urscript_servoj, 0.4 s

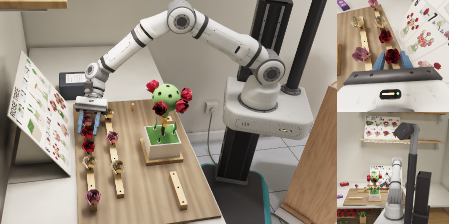R joints 76 57 77 66 59 -128, 396 -609 70, 79 8 -61, 13 -99 4, 43. Torso joints 487. Base. Camera 1344 -228 870, -82 -9 -57, -16 98 8
servoj([1.3195, 1.0020, 1.3485, 1.1455, 1.0300, -2.2284])
rq_move(155)
set_torso([0.487])
set_base([0.000, 0.000, 0.0000])

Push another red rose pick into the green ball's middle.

servoj([1.3176, 0.9497, 1.3572, 1.1146, 1.0444, -2.1675])
rq_move(177)
